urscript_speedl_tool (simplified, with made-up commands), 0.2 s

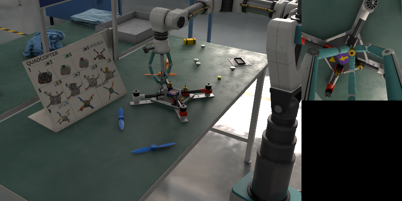R 43 715 1458, 1 100 0, -10 0 100, 11, tips 0 -12 199, 11 6 199, -10 6 199. Base. Camera 817, 0 49 87, 100 0 0

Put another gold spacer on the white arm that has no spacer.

speedl(in_tool([0.001, -0.002, 0.001, 0.00, 0.00, 0.00]), a=5)
rq_move(255)
set_thumb([0.000, 0.000, 0.000])
set_index([0.000, 0.000, 0.000])
set_middle([0.000, 0.000, 0.000])
set_base([0.000, 0.000, 0.00])
